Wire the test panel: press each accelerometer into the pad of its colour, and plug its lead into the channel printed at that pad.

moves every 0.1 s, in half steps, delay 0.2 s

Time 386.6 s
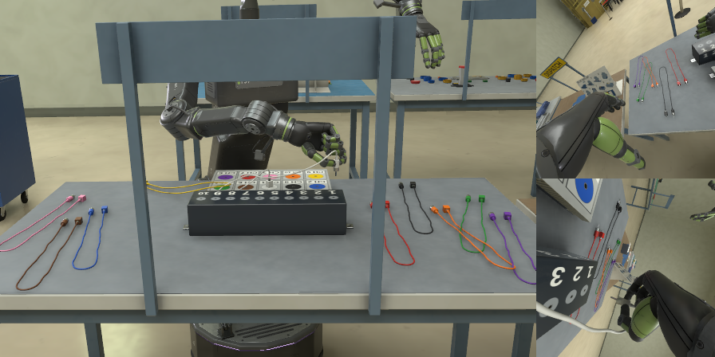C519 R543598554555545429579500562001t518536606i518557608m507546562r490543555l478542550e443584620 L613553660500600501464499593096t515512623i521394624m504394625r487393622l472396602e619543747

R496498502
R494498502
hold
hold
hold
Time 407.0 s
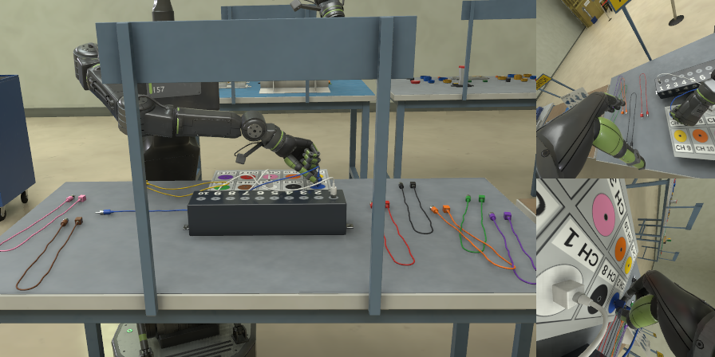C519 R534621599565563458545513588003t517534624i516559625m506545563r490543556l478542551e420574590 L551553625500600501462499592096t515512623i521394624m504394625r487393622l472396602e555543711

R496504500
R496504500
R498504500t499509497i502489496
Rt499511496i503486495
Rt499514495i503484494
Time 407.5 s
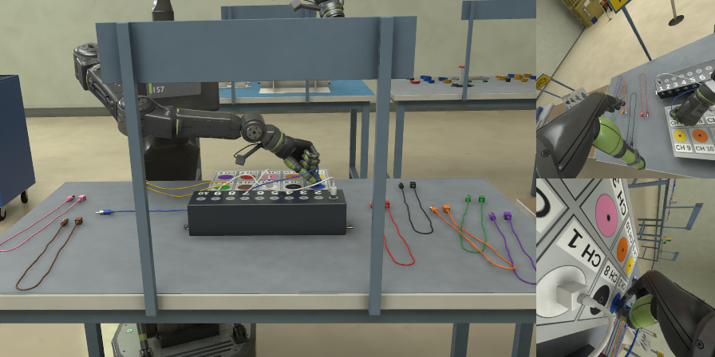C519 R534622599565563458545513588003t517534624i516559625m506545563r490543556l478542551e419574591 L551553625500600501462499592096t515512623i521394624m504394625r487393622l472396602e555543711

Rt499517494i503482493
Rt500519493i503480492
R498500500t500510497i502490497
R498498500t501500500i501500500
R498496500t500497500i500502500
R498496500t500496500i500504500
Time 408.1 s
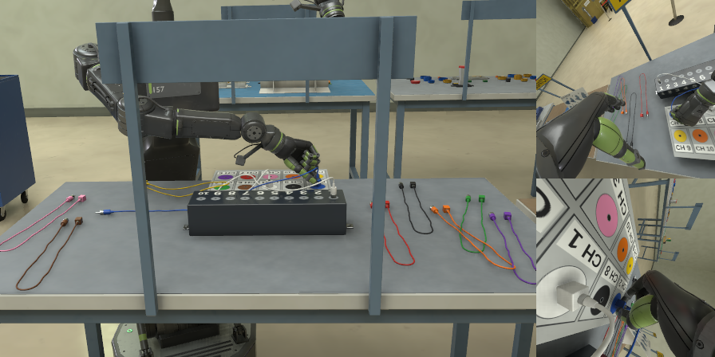C519 R534622599565563458545513588003t517534624i516559625m506545563r490543556l478542551e420574591 L551553625500600501462499592096t515512623i521394624m504394625r487393622l472396602e555543711

R498492502502500498500t500496500i500504500
R496486502508500495500t500497500i500503500
R494482502515500493500t499498500i499503500m500500502r500499502l500499501
R496480500517500491500m500499506r500498506l501498505
R498482502513500493500t498499500m500499505r500499504l500498504
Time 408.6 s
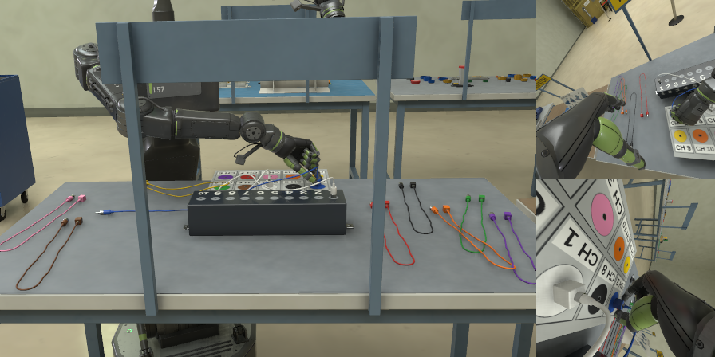C519 R534620598566564460545508589011t517529624i516564625m506545563r490543556l478542551e419575590 L551553625500600501462499592096t515512623i521394624m504394625r487393622l472396602e555543711

Rm500499507r500497504l501498504
Rm500501504r500498504l500499504
Rm500501503l501499504
Rm500500502l500500503
Rt500504500i500495500m500499503r500501503
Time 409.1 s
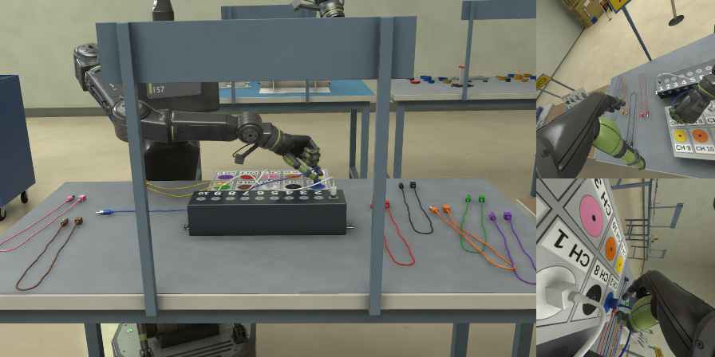C519 R534618598568564465546500589012t515528624i515566625m507544571r490539563l478539557e417577590 L551553625500600501462499592096t515512623i521394624m504394625r487393622l472396602e555543712

R496498500r500501502l500500501
R496500500t500504500i500495500
Rt500503500i501495500
R498500502t500503500i501495500
R498500502t500503500i501495500
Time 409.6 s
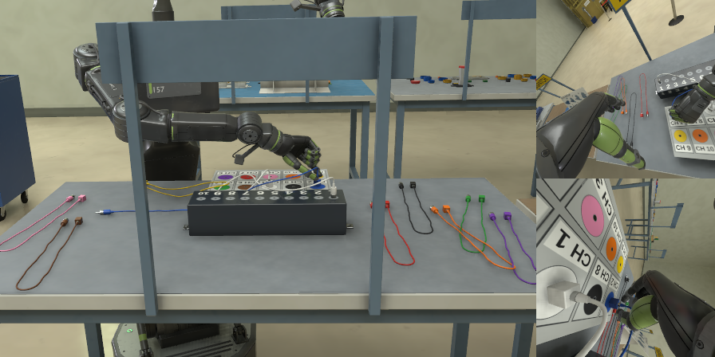C519 R534618598568564465546500589006t515532624i515561625m507544574r490540566l478539559e417577590 L551553625500600501462499592096t515512623i521394624m504394625r487393622l472396602e555543712

R496502502t499504500i500495500
R496502502i500495500
R496504500t500504500i500499499
R496508500t501504499i501494498
R496512498t502512496i503485494m500500498r500500498l501501498
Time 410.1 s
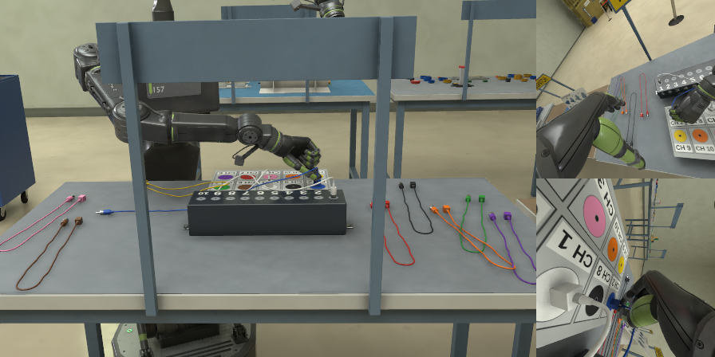C519 R533619599569564465546500589000t515536624i516556626m507544574r490540566l478539559e417578590 L551553625500600501462499592096t515512623i521394624m504394625r487393622l472396602e555543712

R496516498t503519492i504477490m500500497r500500497
R494520498t503521491i504476489m500500497l501500497
R494524498i504476489m500500497r500500497l500500497
R494526496m500500497r500500497
Rm500500497r500500497l500500498
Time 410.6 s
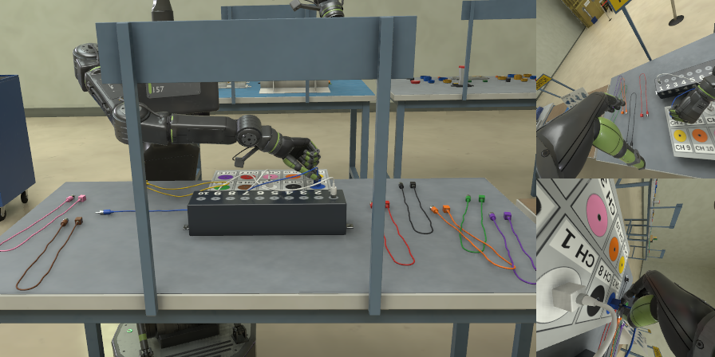C519 R534619598570563465546499589000t514538623i517555626m507544571r490540563l479539557e417579591 L550553625500600501462499592096t515512623i521394624m504394625r487393622l472396602e555543711

Rm500500497r500500497l501501498
hold
Rm500500497r500501497l500501498
R494518496t504518493i504478490
R494506496t503509497i502488495m500500502r500500502l501499501
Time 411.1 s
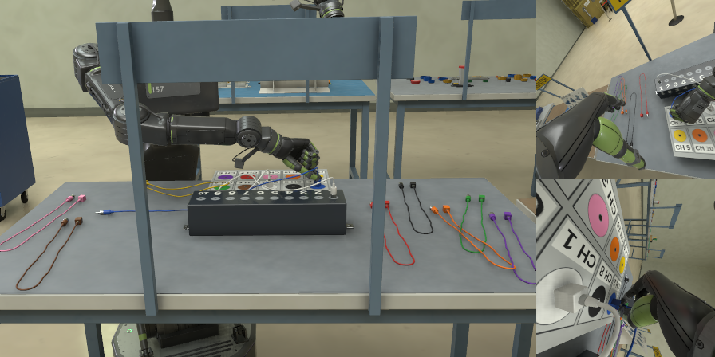C519 R534620599570563465545499589000t513539623i516555626m507544567r490540559l479540554e417579591 L550553625500600501462499592096t515512623i521394624m504394625r487393622l472396602e555543711

R494500496t503497500i500503499m500500505r500499504l501499504
R494500496t502491501i499510500l500499504
R490496499t501490501i499510500
R477484508i499509500m500500502r500500502l500500502
R465468517t500497501m500500502l500500502
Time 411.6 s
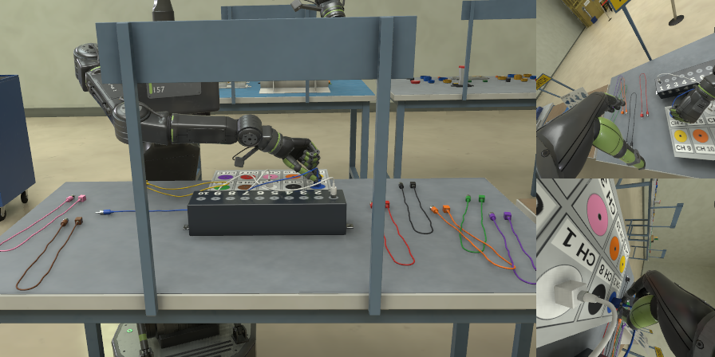C519 R533620598568564465546500589004t515534624i516561625m507544570r491540562l479539556e417578591 L551554625499600501462499592096t515512623i521394624m504394625r487393622l472396602e555543711

R454452525i500501500r500500502
R452442526i500499500m499500502r499500502l500500502
R456440523i500498500
R465444517m500500502r500500502
R477456510
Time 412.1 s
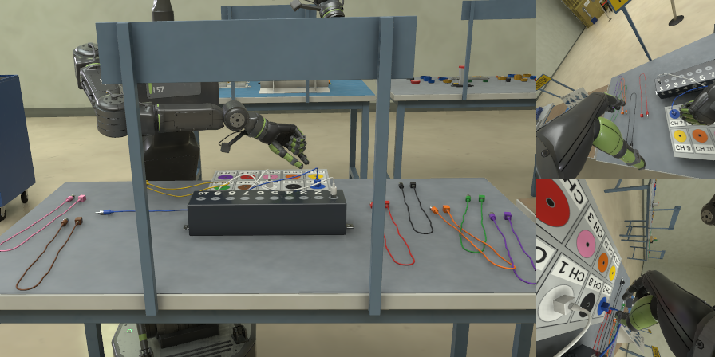C519 R523609603569564465545500589011t515528625i515566625m506544573r490540564l479539559e409572583 L550553625500600501462499592096t515512623i521394624m504394625r487393622l472396602e555543712

R487472507m500500501e495478492
R494486504e500486496
hold
hold
hold
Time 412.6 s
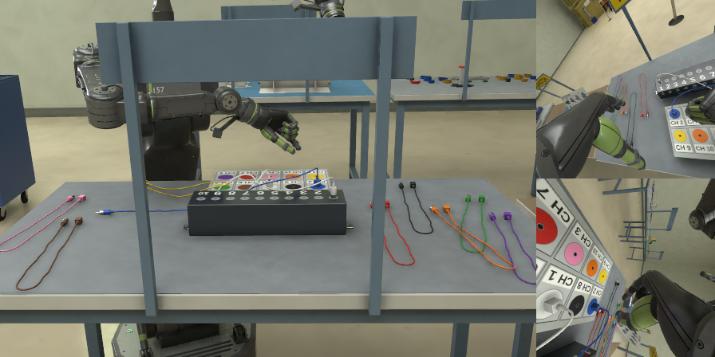C519 R519601605569564465545500589011t515529625i515565625m506544574r490540566l479539559e405566580 L551553625499600501462499592096t515512623i521394624m504394625r487393622l472396602e555543712

B498505500
B494515499
B490527499
B486537499
B483544499
B481549498
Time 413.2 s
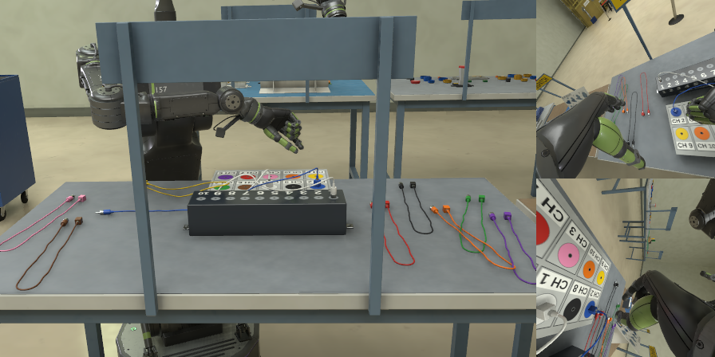C519 R523601608569564465546499589011t515529625i515565625m506544574r490540566l479539559e409566585 L554553628500600501462499593096t515512623i521394624m504394625r487393622l472396602e560543716

B482549498
B483545498
B485539498
B489530499
B493518500
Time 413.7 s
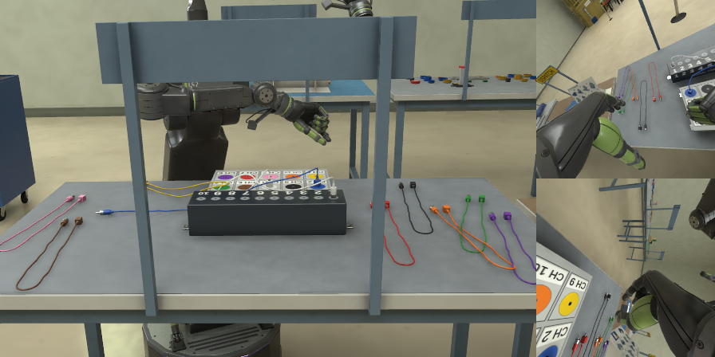C519 R544601628568564464546500589011t515529625i515565625m506544574r490540566l479539559e428566603 L575554648499600501462499593096t515512623i521394624m504394625r487393622l472396602e580543733

B497506500
hold
hold
hold
hold
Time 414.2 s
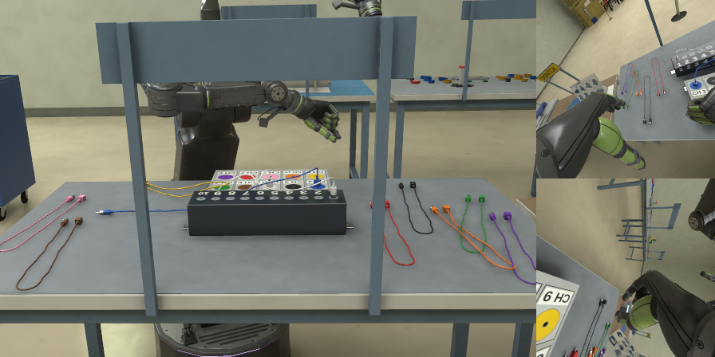C519 R549601633568564464546500589011t515529625i515565625m506544574r490540566l479539559e434567609 L581553653500600501463499593096t515512623i521394624m504394625r487393622l472396602e587543738

hold
hold
hold
hold
hold
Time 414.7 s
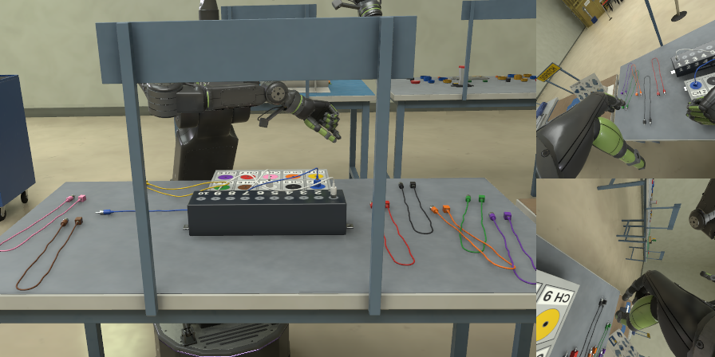C519 R550601633568564464546500589011t515529625i515565625m506544574r490540566l479539559e435566609 L582554653499600501463499593096t515512623i521394624m504394625r487393622l472396602e586543740

hold
Rt500495501i499507502
Rt500482502i499521503
Rt500469500i500533500
Rt500466497i501532496
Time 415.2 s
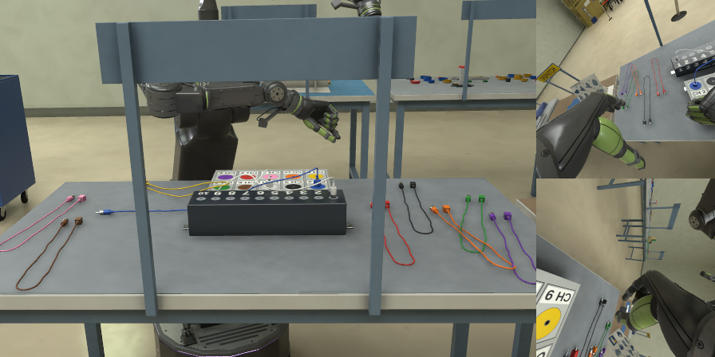C519 R550601633568564464546500589012t515528625i515566626m506544574r490540566l479539559e435566609 L581553653500600501463499593096t515512623i521394624m504394625r487393622l472396602e586543739

Rt500475496
hold
hold
hold
R476498496502500504500t500506501i499498500
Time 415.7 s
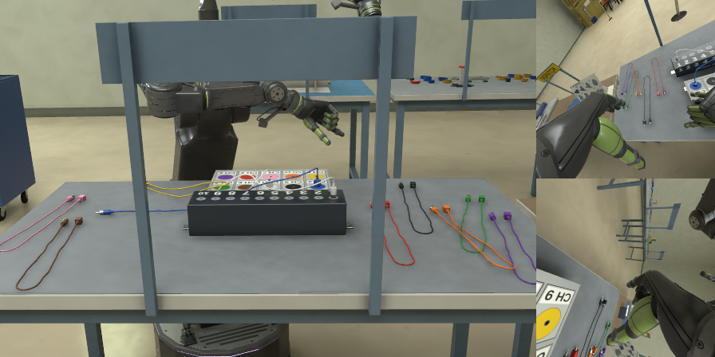C519 R550601633568564464546500589068t515489623i515601625m506544574r490540566l479539559e435566609 L581553653500600501463499593096t515512623i521394624m504394625r487393622l472396602e586543739

R451496488505500510500t500516501i499489500
R426496476507498517500t500516499i500490500
R408496471509498519500t500513494
R400496468510498521500t500511487i500492488
R396496468510498525500t501511485i501489483
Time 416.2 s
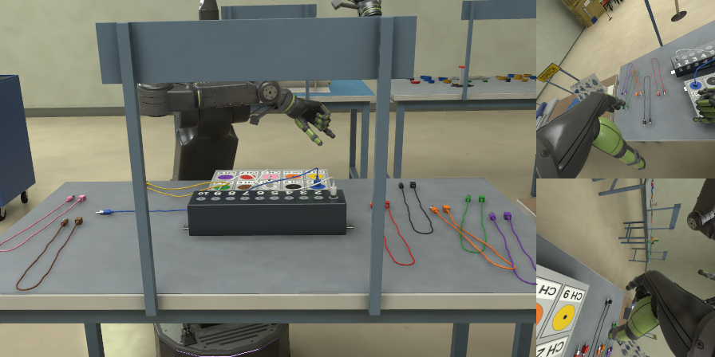C519 R540601630564570467546501589051t515501624i515591626m506544574r490540566l479539559e428565607 L581553653499600501463499593096t515512623i521394624m504394625r487393622l472396602e586543739

R396498468510498525500t501511488i501490484
R396498468512498525500t501513494i501491492
R394498468512498525500t501508498i501489498
R394496468510498525500i501493499
R396498468510498523500t501500499i501494499
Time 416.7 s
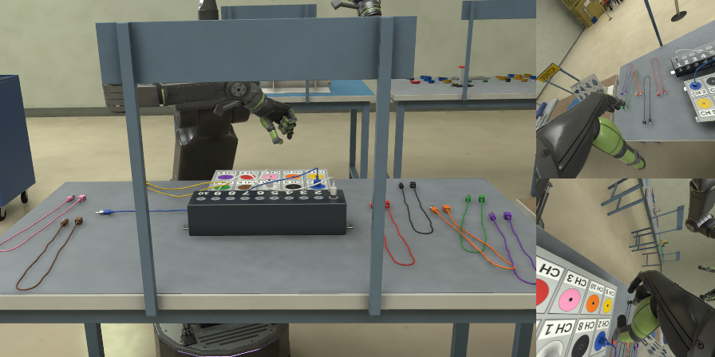C519 R513602622548584475544501590026t516519607i516577608m506544574r490540566l479539559e407561603 L581553653500600501463499593096t515512623i521394624m504394625r487393622l472396602e586543739

R396498468512498523500t500499500e441478506
R396498466512500525500t500499500i500498500e443478508 L498498502
R394498466510500525500t500501500
R394498466510498525500t500503499i501496499m500500499r500501499l500500499
R396500466510498525500t500503500i500500501m501500500r500501500l500499500
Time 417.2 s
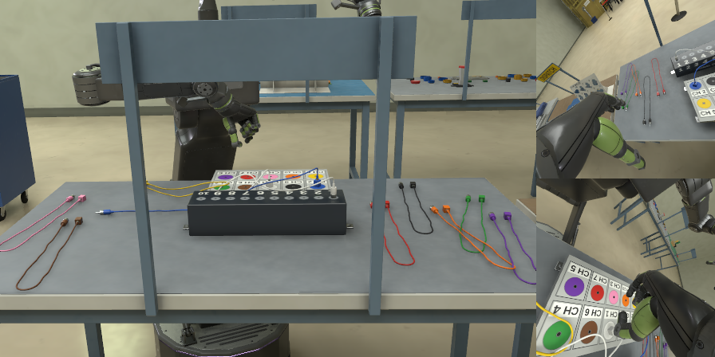C519 R484602613529595485543501590018t517523607i517568607m506544574r490540566l479539559e389557605 L581554653500600501463499593096t515512623i521394624m504394625r487393622l472396602e586544739

R396500466510498525500t500504499i500496499m500500499r500500499l500500499
R394500466512498525500t500501500i499502500m500500501r500500501l500500501
R396500466512498525500
R396500466510498525500
R396500466510498525500
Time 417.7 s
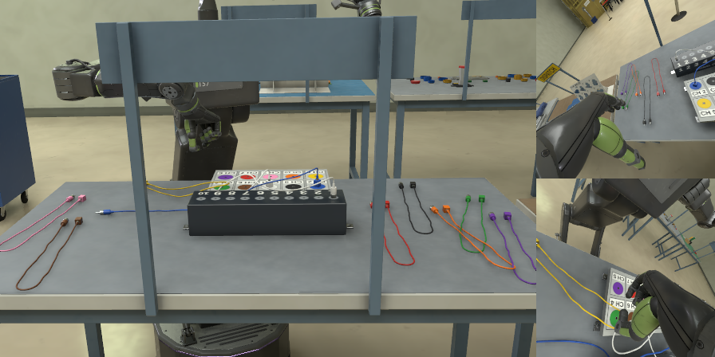C519 R456602605508600495541501591012t517527606i518565607m506544574r491540565l478539559e376554609 L581553653500600501463499593096t515512623i521394624m504394625r487393622l472396602e586543740

R394500466510498525500
R396500466510498525500
R396504466510500527500
R402520469510498527500
R408538469512498527500e504496498
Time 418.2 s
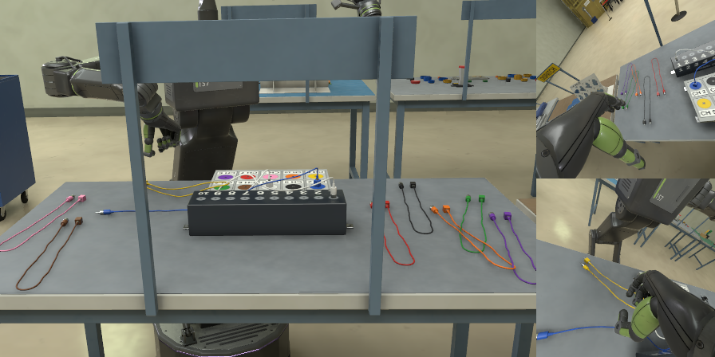C519 R427602596486599505539501592014t517526606i517568607m506544575r490540566l478539560e368552612 L581553653500600501463499593096t515512623i521394624m504394625r487393622l472396602e586544740

R424564474512498527500e521500488
R441582480510498527500e533510482
R455588485510498525500e541520483
R465580487506498521500
R478564494503498512500
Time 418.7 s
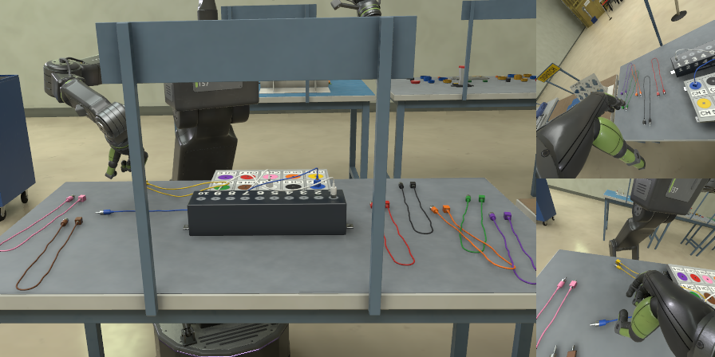C519 R404616589463591516538500592014t517526606i517568607m506544575r490540566l478539560e371553611 L581554653500600501463499593096t515512623i521394624m504394625r487393622l472396602e586544740

R490544499
R496520502
hold
R500498502500500500500
R500498502
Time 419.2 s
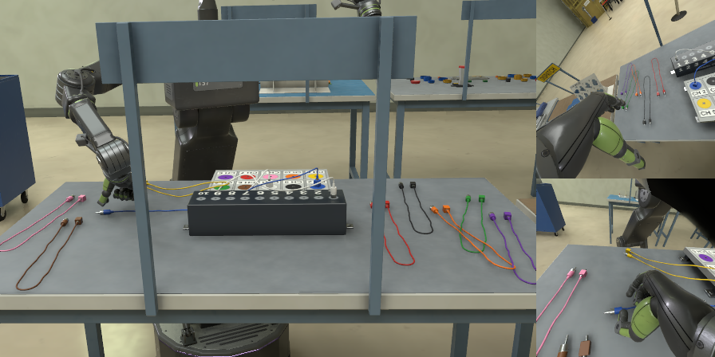C519 R398630587454587519538500593014t517526606i517568607m506544575r490540566l478539560e378559609 L581553653500600501463499593096t515512623i521394624m504394625r487393622l472396602e586543740

hold
R498502502500494500500
R496504504500486500500
R496508506500478500500
R495510508500472500500
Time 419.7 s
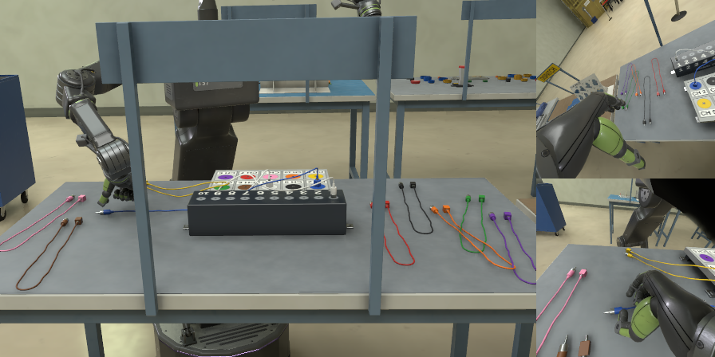C519 R398631587453587518536500593014t517526606i517568607m506544575r490540566l478539560e378560609 L581553653500600501463499593096t515512623i521394624m504394625r487393622l472396602e586543740

R493510508500468500500
R493510508500466500500
R494512506500468500500
R494512506500472498500
R492516505500480498500
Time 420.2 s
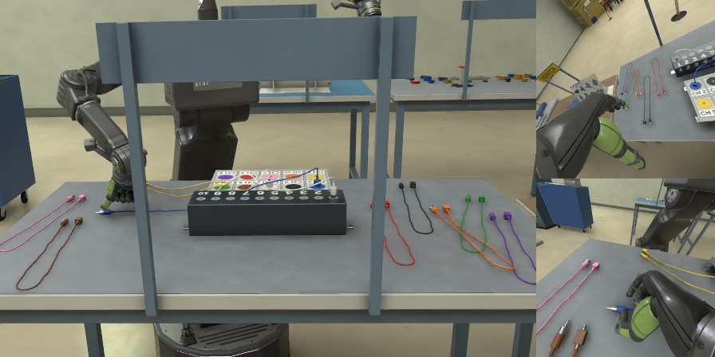C519 R397634588450586505510500599014t517526606i517568607m506544575r490540566l478539560e379560608 L581553653500600501463499593096t515512623i521394624m504394625r487393622l472396602e586543740

R490520503500488500500
R492522503
R496518502
hold
hold
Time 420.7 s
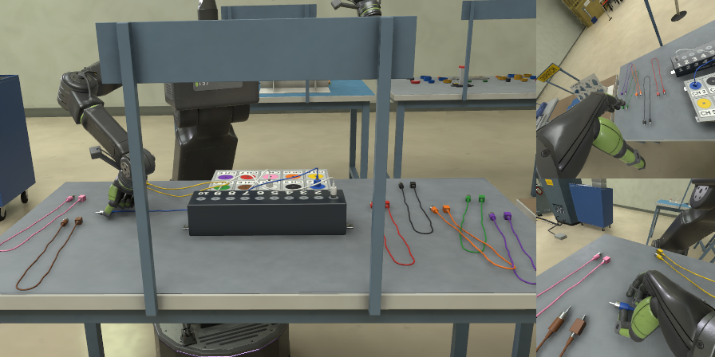C519 R395639588450587497494500600014t517526606i517568607m506544575r490540566l478539560e379561609 L581553653500600501463499593096t515512623i521394624m504394625r487393622l472396602e586543740

hold
hold
R500500502t500500501
R502500502
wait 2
Rt498499500
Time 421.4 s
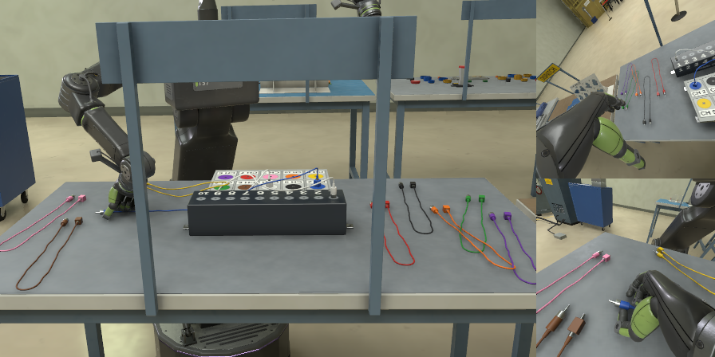C519 R395640588450587497494500600014t518527606i517568607m506544575r490540566l478539560e380562609 L581553653500600501463499593096t515512623i521394624m504394625r487393622l472396602e586543740

hold
Rt499505500i501496501
Rt499505500
Ri500495500
R498502502i500494500
hold
Rt499502500i500495500
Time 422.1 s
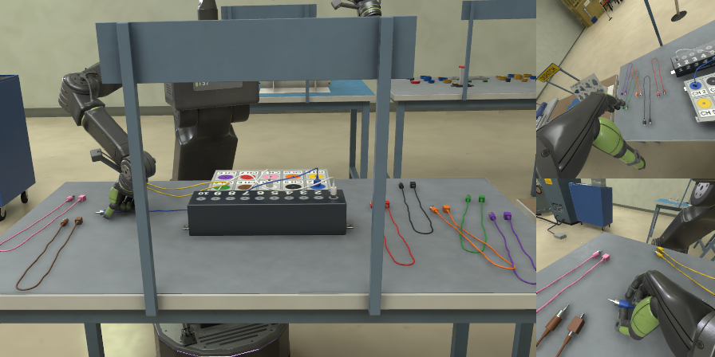C519 R395640588450587497494500600010t518529607i518564608m506544575r490540566l478539560e380562608 L581553653500600501463499593096t515512623i521394624m504394625r487393622l472396602e586543740

Rt500503500i501494500
hold
Rt500504500i501495500
Rt500511495i502489494m500500498r500500498l501500498
Rt502522487i505480485m500500497r500500497
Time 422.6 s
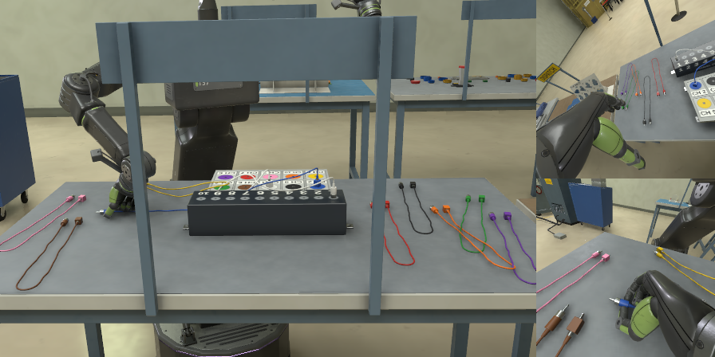C519 R395640588450587497494500600004t518532607i519558609m506544575r490540566l478539560e380562608 L581553653500600501463499593096t515512623i521394624m504394625r487393622l472396602e586543740

Rt504530478i507473476m500500497l501500497
Rm500500497r500500497l501500497
Ri507474478m500500497r500500497
Rm500500497l500500498
Rm500500497r499500497l500500498
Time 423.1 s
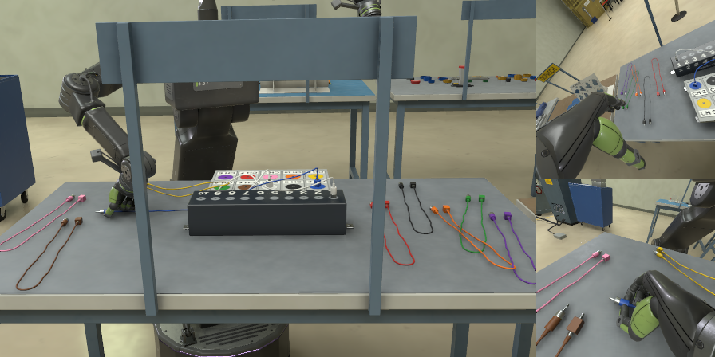C519 R395640588450587497494500600000t518535606i518557608m506544571r491540563l479539557e380562608 L581553653500600501463499593096t515512623i521394624m504394625r487393622l472396602e586543740

hold
R498496502i507473477m500500497r500500497l500501498
R498476502498500500500
R502450500496502498500t503525481i507473478m500500497r500501498l500501498
R514422497495506488500t502521485i506476482m500500497r500501498l500501498e474454504
